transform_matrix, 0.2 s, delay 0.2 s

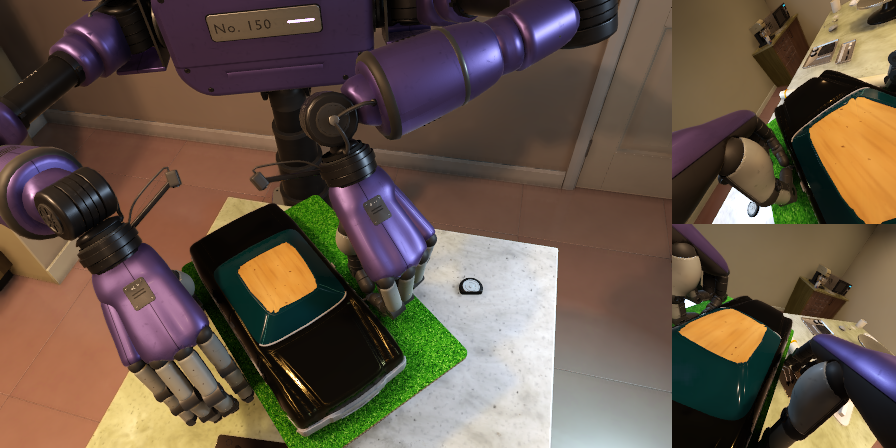R 865 -80 144, -10 15 -98, 87 49 -1, 168, tips 26 -19 216, 37 182 218, 7 183 219, -22 184 213, -49 181 180. L 783 204 150, -4 -3 -100, -84 -55 5, 0, tips 29 -64 196, 33 -95 198, 10 -76 125, -17 -71 112, -37 -69 100. Camera 1324 197 971, -66 -6 -75, 2 100 -9
right matrix: -0.480 0.872 -0.096 0.865 0.860 0.490 0.146 -0.080 0.175 -0.013 -0.985 0.144; gripper: 0.168; thumb: 0.026 -0.019 0.216; index: 0.037 0.182 0.218; middle: 0.007 0.183 0.219; ring: -0.022 0.184 0.213; little: -0.049 0.181 0.180
left matrix: 0.547 -0.836 -0.043 0.783 -0.837 -0.546 -0.029 0.204 0.001 0.052 -0.999 0.150; gripper: 0.000; thumb: 0.029 -0.064 0.196; index: 0.033 -0.095 0.198; middle: 0.010 -0.076 0.125; ring: -0.017 -0.071 0.112; little: -0.037 -0.069 0.100

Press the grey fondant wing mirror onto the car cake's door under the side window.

right matrix: -0.479 0.873 -0.096 0.865 0.860 0.488 0.146 -0.080 0.175 -0.013 -0.985 0.144; thumb: 0.027 -0.019 0.216
left matrix: 0.547 -0.836 -0.043 0.783 -0.837 -0.546 -0.029 0.204 0.001 0.052 -0.999 0.151; gripper: 0.001; thumb: 0.030 -0.068 0.194; index: 0.033 -0.091 0.197; middle: 0.011 -0.075 0.117; ring: -0.017 -0.072 0.104; little: -0.036 -0.071 0.094
